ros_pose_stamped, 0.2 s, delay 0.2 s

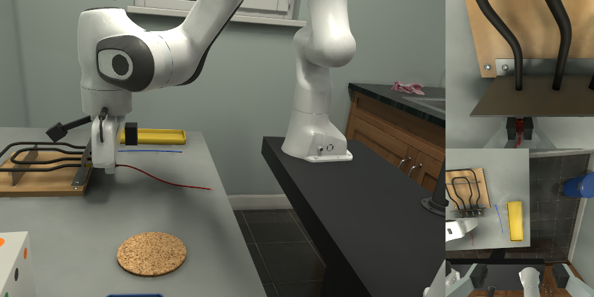R 641 -274 358, 0 0 -100, 0 -100 0, 80. L 600 21 44, -2 0 -100, 6 -100 0, 9. Camera 484 693 341, -14 -93 -35, -99 12 8
right_pose: {position: {x: 0.6412, y: -0.2739, z: 0.3575}, orientation: {x: -1.000, y: -0.001, z: 0.000, w: 0.000}}
right_gripper: {position: 0.0800}
left_pose: {position: {x: 0.5996, y: 0.0210, z: 0.0444}, orientation: {x: 1.000, y: 0.029, z: -0.010, w: 0.001}}
left_gripper: {position: 0.0087}

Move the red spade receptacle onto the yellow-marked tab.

right_pose: {position: {x: 0.6411, y: -0.2739, z: 0.3575}, orientation: {x: -1.000, y: 0.000, z: 0.000, w: 0.000}}
left_pose: {position: {x: 0.6013, y: 0.0216, z: 0.0448}, orientation: {x: 1.000, y: 0.029, z: -0.010, w: 0.000}}
left_gripper: {position: 0.0000}
